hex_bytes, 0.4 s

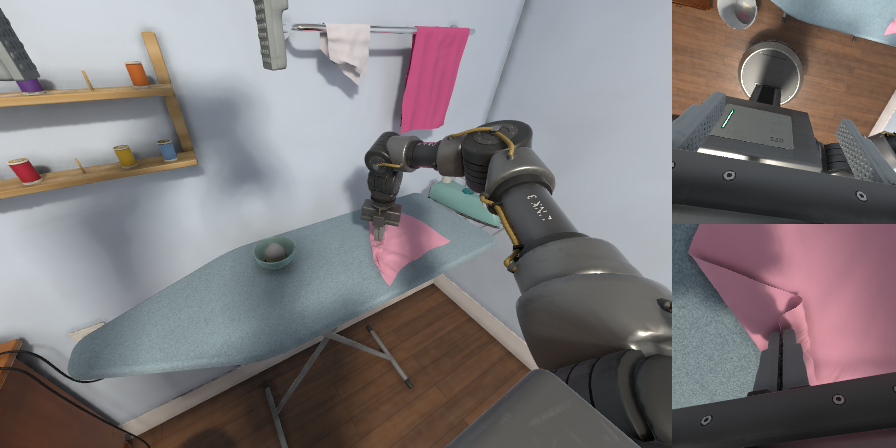R 135 496 625, 3 100 8, 94 0 -34, 2. L -93 2 163, 0 100 0, 88 0 48, 110. Camera 1392, 0 58 81, 100 0 0

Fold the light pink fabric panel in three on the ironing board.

7C072A6AA81D81775AFFF800800800800800800000
